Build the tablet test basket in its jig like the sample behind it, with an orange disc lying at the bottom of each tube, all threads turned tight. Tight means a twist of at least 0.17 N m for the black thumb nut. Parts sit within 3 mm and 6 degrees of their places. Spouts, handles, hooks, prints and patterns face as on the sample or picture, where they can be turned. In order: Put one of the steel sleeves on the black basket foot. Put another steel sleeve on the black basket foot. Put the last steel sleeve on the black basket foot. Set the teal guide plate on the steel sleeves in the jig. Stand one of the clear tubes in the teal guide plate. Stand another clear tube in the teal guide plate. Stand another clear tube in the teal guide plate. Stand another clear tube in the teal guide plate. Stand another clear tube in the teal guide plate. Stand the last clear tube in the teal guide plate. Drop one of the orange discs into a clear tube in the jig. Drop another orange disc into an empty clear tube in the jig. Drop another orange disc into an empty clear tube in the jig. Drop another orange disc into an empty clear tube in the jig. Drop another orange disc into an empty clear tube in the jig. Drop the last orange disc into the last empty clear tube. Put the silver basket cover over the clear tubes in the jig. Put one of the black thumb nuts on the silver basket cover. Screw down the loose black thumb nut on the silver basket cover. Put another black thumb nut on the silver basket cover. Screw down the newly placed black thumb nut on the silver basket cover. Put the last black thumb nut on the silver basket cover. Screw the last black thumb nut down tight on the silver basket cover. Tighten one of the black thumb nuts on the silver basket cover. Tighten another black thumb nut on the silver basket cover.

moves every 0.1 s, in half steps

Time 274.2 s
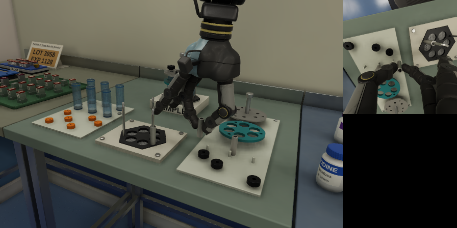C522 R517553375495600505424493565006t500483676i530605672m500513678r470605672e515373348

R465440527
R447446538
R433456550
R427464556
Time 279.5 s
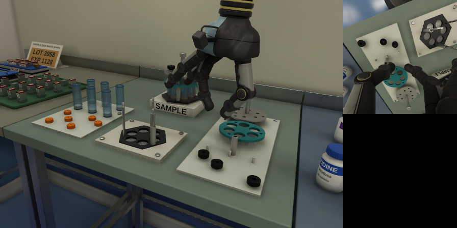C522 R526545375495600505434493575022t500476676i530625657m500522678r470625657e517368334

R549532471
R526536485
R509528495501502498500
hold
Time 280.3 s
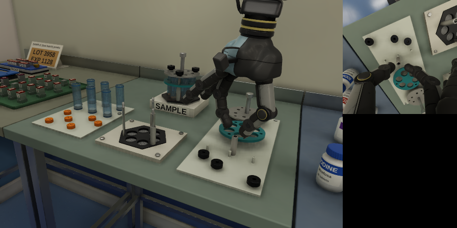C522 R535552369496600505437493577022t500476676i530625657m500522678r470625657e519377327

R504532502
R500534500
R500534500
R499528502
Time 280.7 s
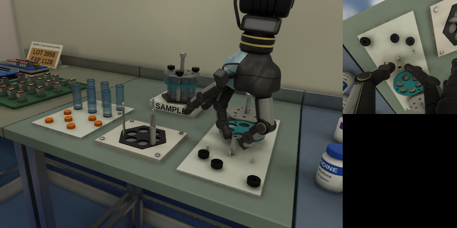C522 R536559370496600505437493577022t500476676i530625657m500522678r470625657e520384327

R497516501
R500504500
hold
hold
Rt500504500m500496500
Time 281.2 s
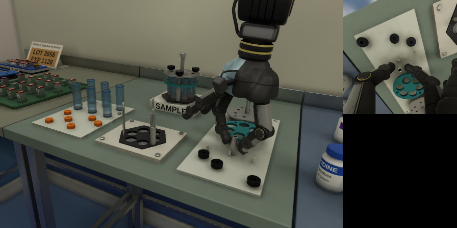C522 R536562370496600505437493577022t500476676i530625657m500522678r470625657e520385328

Rt500505500m500495500
Rt500505500m500495500
Rt500505500m500495500
Rt500505500m500495500
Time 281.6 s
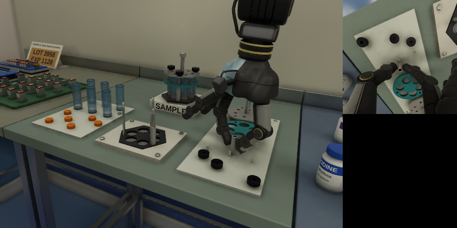C522 R536562370496600505437493577013t500481676i530625657m500517678r470625657e520385328

Rt500505500m500495500
Rt500502499m500497498
Rt500505498i500496504m500491496r500496504
Rt500508496i500493506m500486493r500493506
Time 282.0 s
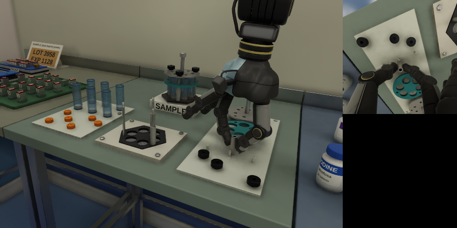C522 R536562370496600505437493577008t500483676i530624657m500515678r470624657e520385328

Rt500510495i500493506m500484493r500493506
R500490500t500511496i500492506r500492506
R500472500t500510496i500492506m500484494r500492506
R497454501i500492506r500492506
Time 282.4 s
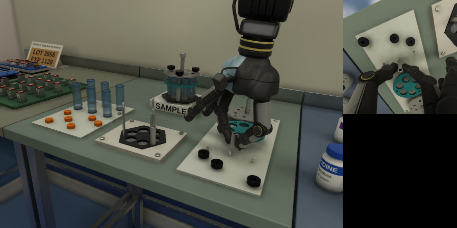C522 R536560370496600505437493577006t500484675i530615665m500514677r470615665e520383328

R490442502i500492505r500492505
R472442505500502500500i500492505m500484493r500492505
R450446511499504502500i500492505r500492505
R432456517499506502500i500492505r500492505
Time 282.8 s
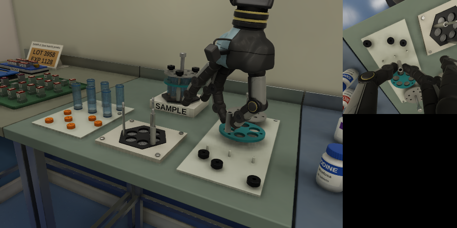C522 R532549371496600506438493578006t500484675i530606671m500514678r470606671e518369332

R424470520500506500500t500510496i500493504m500483493r500493504
R420480521500506500500i500496502r500496502
R422484519499506502500r500498501
R425482518499506502500i500498501r500498501
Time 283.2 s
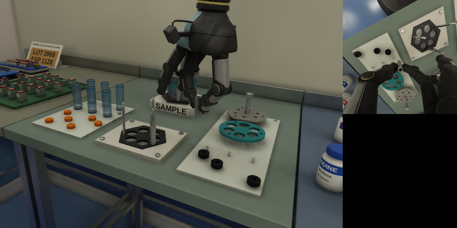C522 R516543375496600506441493581006t500484675i530599675m500513678r470599675e510359354

R424482516497506501500
R418480520498506499500
R410480523498506499500e434480607
R406480523500506500500e432482595
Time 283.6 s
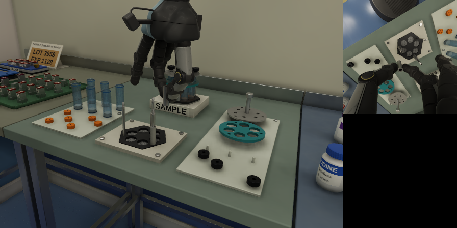C522 R496539380497600506446493584006t500484675i530597676m500513678r470597676e496354379

R407478520499508502500e427484591
R408480522499508502500e425486586
R417488522498506499500e432496574
R445510512498504499500e453516556
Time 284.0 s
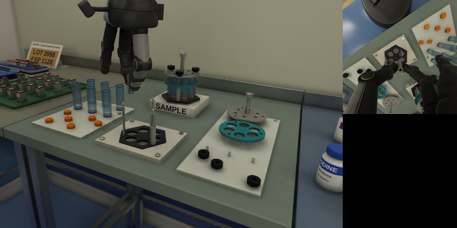C522 R477535385497600506451493587006t500484675i530597676m500513678r470597676e481351397

R476522505e477528534
R495518502e495520513
Re498506504
hold
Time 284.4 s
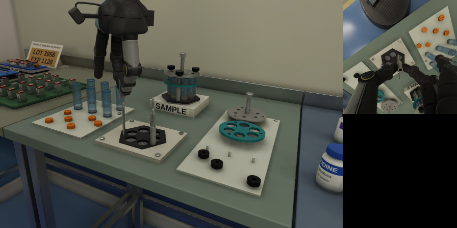C522 R474538385497600506451493587006t500484675i530597676m500513678r470597676e477355402

hold
R503508499501500503500
R506514500502500505500
R506516500
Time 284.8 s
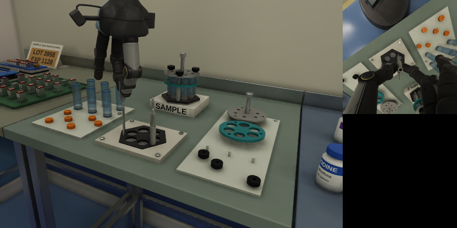C522 R474539385495600506451492587006t500484675i530597676m500513678r470597676e480356399

R502518501
R497528501
R500538500
R501548498
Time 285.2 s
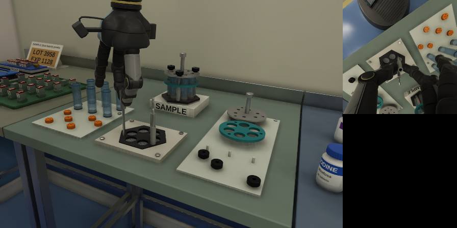C522 R475545386495600507451492587006t500484675i530597676m500513678r470597676e482362400

R500556500
R500560500500500500500
R500556500
R500544500
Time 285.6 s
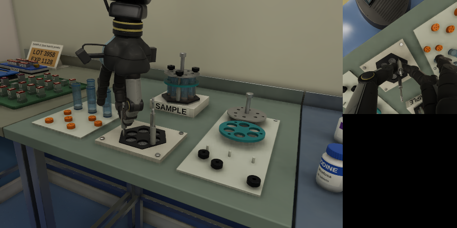C522 R475558385494600506451492587006t500484675i530597676m500513678r470597676e483375402

R500528500
R500512500
hold
hold
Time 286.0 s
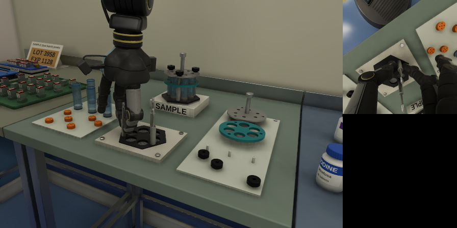C522 R475562385494600507451492587006t500484675i530597676m500513678r470597676e483379402

Rt500508497m500487495
Rt500503499m500496498
Rt500499500m500501500
R500498500
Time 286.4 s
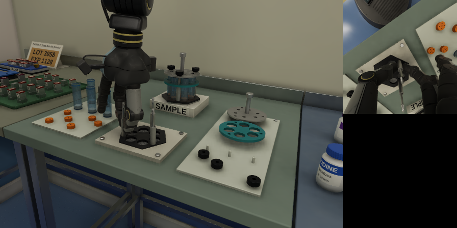C522 R475562385494600507451492587008t500483676i530597676m500515678r470597676e483379402

Rt500499500
Rt500499500m500500499
Rt500497500m500502500
R500496500t500492500i500509495m500508500r500509495
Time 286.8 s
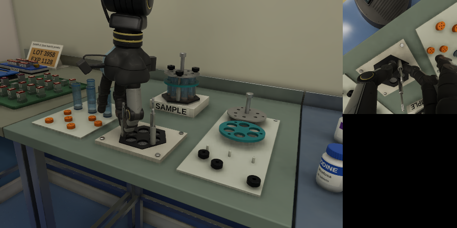C522 R475561386494600507451492587011t500481676i530597676m500516678r470597676e483379402

R500480500t500490500i500516491m500510500r500516491
R498460499t500488500i500516490m500512500r500516490
R498434499t500488500i500513491m500512500r500513491
R504416500t500488500m500512500
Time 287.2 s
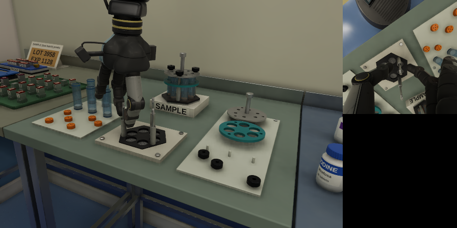C522 R475553385495600507451492587035t500470676i530612667m500528678r470613667e483370402

R528418501498496499500t500488500i500507494m500512500r500508494
R551434502498492499500t500488500i500506495m500512500
R578466505498488499500t500487500i500506495m500511500r500505496
R597498506498486499500t500487500m500511500r500506495
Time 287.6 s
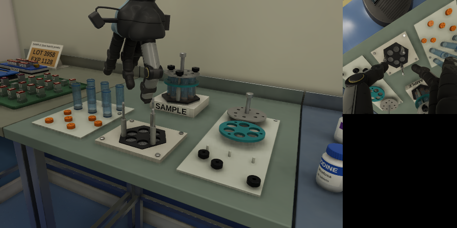C522 R482540386495600506448493585060t500458676i530615665m500541678r470619662e488355391

R604514507498484499500t500487500m500512500
R604516507498484499500t500488500i500505496m500512500
R602516504499486497500t500488500i500505496m500512500
R602516504499486497500t500488500i500505496m500512500r500502498
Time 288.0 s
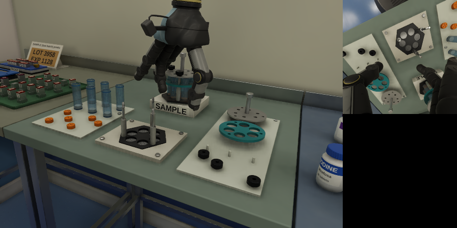C522 R507543387496600503437495578091t500442676i530620661m500557678r470623659e504359368

R603516508499486497500t500487500i500505496m500512500
R604516507501486498500t500488500m500511500
R602518506501484498500
R599520507500486496500r500503497
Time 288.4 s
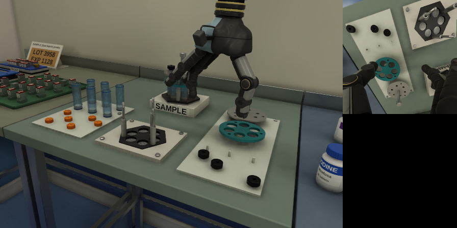C522 R529546388497600501429497570118t500429676i530624657m500570678r470622659e515370346

R584530507500488496500
R562540507502490496500
R536544502
R514540502501498498500
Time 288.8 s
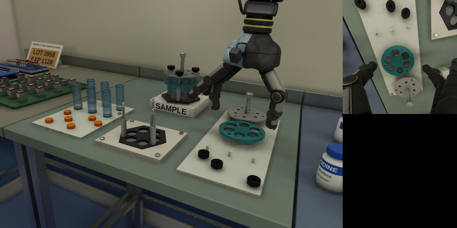C522 R544554389498600501424498565120t500427676i530625657m500571678r470622659e518383339

R502526501
hold
hold
hold
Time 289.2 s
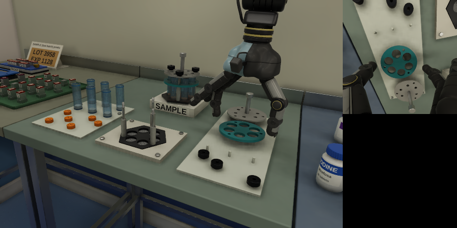C522 R544557389498600501424498565120t500427676i530625657m500571678r470622659e518386340

R499500502
hold
R498500504
hold
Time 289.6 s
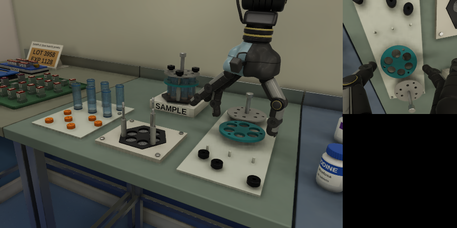C522 R544557389499600501424498565120t500427676i530625657m500571678r470622659e518386340

hold
hold
R502512501
R504526500
